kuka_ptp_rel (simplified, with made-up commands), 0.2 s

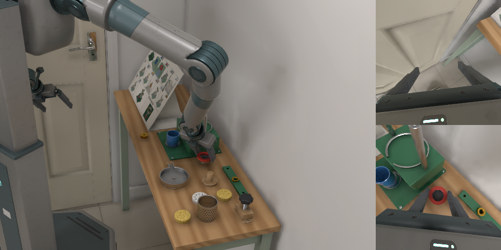R joints 31 77 -98 104 -17 -26 -76, 385 -522 41, 51 4 -86, 6 -100 -1, 58. L joints -31 28 -23 114 -18 -48 -101, 317 284 -12, 58 6 -81, 47 -84 27, 128. Torso joints 929. Base. Camera -865 -1281 1059, 71 48 -52, 59 -81 5

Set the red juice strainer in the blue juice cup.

R: PTP_REL {A1 1.46, A2 3.11, A3 -0.27, A4 8.26, A5 5.26, A6 -6.56, A7 -2.30}
R: GRIP(54.3)
